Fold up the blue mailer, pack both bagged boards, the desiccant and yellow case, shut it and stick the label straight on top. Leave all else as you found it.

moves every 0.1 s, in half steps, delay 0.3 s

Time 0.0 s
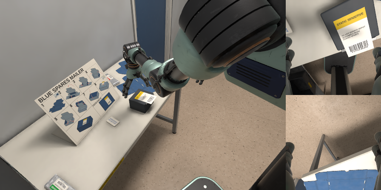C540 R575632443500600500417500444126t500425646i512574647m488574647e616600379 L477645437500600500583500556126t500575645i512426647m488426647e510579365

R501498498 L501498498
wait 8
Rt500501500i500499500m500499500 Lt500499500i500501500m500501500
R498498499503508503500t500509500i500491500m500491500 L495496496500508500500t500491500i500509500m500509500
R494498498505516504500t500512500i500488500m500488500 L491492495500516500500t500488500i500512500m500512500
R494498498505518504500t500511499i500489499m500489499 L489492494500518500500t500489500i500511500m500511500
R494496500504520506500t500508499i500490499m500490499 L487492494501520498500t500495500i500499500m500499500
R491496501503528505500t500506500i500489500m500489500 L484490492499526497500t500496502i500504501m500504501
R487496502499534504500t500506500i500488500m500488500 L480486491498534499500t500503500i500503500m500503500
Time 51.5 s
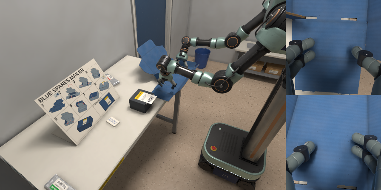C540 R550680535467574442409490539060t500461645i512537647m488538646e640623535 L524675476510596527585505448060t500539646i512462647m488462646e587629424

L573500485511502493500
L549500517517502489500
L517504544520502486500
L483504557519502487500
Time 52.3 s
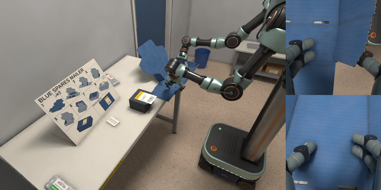C540 R550680535467574442409490539059t500461645i512537647m488538646e640623535 L535675480519590539585505448061t500540646i512462647m488462646e593632419

L501500577520500490500t500497500
L531504565518500489500
L550506551516500491500
L557510530513500494500
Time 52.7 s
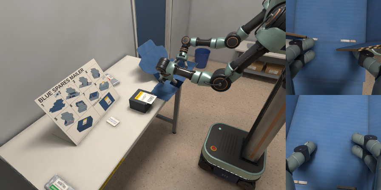C540 R550680535467574442409490539059t500461646i512537647m488538647e640623535 L530676497526583550585505448060t500540646i512462646m488462646e585627430

L561512514510500495500
L545510505506500496500
L519504500t500501499
L504502499
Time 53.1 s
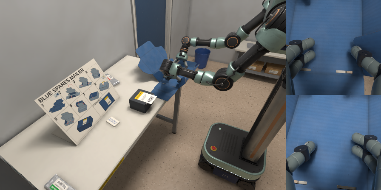C540 R550680535467574442409490539059t500461646i512537647m488538647e640623535 L543678503530577557585505448058t500537646i512462647m488462646e593631431

Lt500503500
Lt500504500
Rt500499500 Lt500505501
Lt500505501
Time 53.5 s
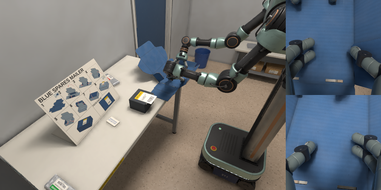C540 R550680535467574442409490539059t500462646i512537647m488538647e640623535 L544678503530577557585505448057t500536645i512462647m488462646e595632431

Rm500499500 L489494501499500502500t500505501
L464478500497500503500t500505501
L450458498494500504500
L458444494494500504500
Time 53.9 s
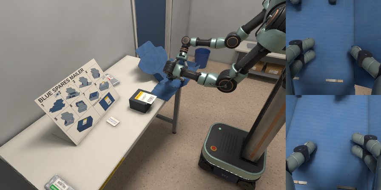C540 R550680535467574442409490540060t500461645i512537647m488538646e640623535 L543678503530577557585505448060t500539645i512462647m488462646e595632431

Rt500500501 L478436490495500503500t500499500
L490428486495500503500t500498500
L497432478494500504500
L494442462492498510500
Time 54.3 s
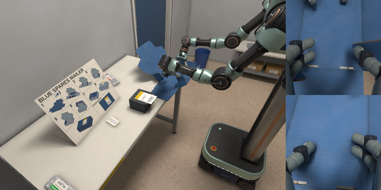C540 R550680535467574442409490540060t500461645i512537647m488538646e640623535 L534665501528580553585505448062t500541646i512462646m488462646e587628432

Rm500500501 L490460448490498518500
L488474437488498523500
L488484430487496525500
Rm500501500 L494494430488494530500
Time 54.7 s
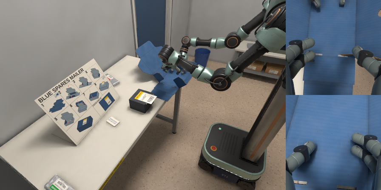C540 R550680535467574442409490539059t500461645i512537647m488538647e640623535 L533654493520585549585510448061t500540646i512462646m488462646e587628427

L503502436489494532500
L512508441492492535500
L518514447497490535500
L524520453500490536500
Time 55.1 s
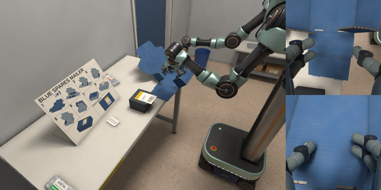C540 R550680535467574442409490540059t500461645i512537647m488538647e640623535 L531653476495591541583527451060t500540646i512462646m488462646e592632414

L527524457500490536500
L529526459501490534500
L529526459501490534500
L529526459500490536500
